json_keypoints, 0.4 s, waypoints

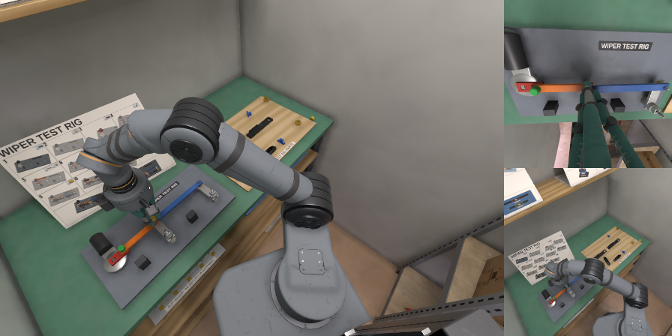R 407 329 76, 0 0 -100, 96 -28 0, 16. Camera 10 143 732, 57 -21 -79, -35 -94 0
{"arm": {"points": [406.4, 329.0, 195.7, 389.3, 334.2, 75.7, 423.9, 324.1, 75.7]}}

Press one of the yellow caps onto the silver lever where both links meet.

{"arm": {"points": [406.8, 329.1, 192.4, 396.9, 332.1, 72.4, 416.3, 326.4, 72.4]}}
